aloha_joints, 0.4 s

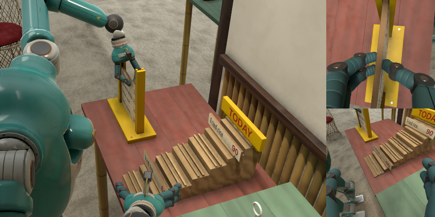R joints 9 64 21 129 119 -71 49, 334 -212 278, 18 87 -46, 98 -21 0, 126, tips 0 -75 146, 12 74 147, -12 74 147. L joints 97 125 -102 121 -58 53 -161, 329 422 191, 24 -37 -90, -94 -31 -13, 3, tips 0 9 142, 12 -11 145, -12 -11 145. Torso joints 469. Base. Camera 250 -885 1022, 13 80 -59, 99 -13 5
[1.692, 2.181, -1.787, 2.114, -1.010, 0.931, -2.817, 0.02, 0.000, 0.009, 0.142, 0.012, -0.011, 0.145, -0.012, -0.011, 0.145, 0.155, 1.109, 0.360, 2.254, 2.084, -1.241, 0.858, 1.00, 0.000, -0.075, 0.146, 0.012, 0.074, 0.147, -0.012, 0.074, 0.147, 0.469, 0.000, 0.000, 0.000]

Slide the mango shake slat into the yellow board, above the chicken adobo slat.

[1.739, 2.221, -1.628, 2.088, -0.946, 1.121, -2.759, 0.06, 0.000, 0.012, 0.142, 0.012, -0.014, 0.144, -0.012, -0.014, 0.145, 0.155, 1.109, 0.359, 2.253, 2.084, -1.241, 0.858, 1.00, 0.000, -0.075, 0.146, 0.012, 0.074, 0.147, -0.012, 0.074, 0.147, 0.469, 0.000, 0.000, 0.000]
